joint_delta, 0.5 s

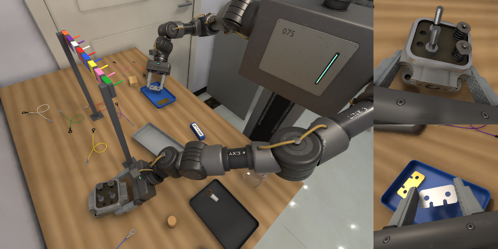R joints -52 43 54 119 -57 11 -135, 299 -496 49, 70 43 -58, 53 -85 0, 54. L joints 72 -16 -105 42 -16 -28 -77, 719 -193 29, 73 -41 -54, -49 -87 0, 94. Torso joints 699. Base. Camera 753 79 622, -51 -40 -76, -67 74 6

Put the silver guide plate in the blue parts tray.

R515492462473510494463491 L500500501499498501501488 B500500500
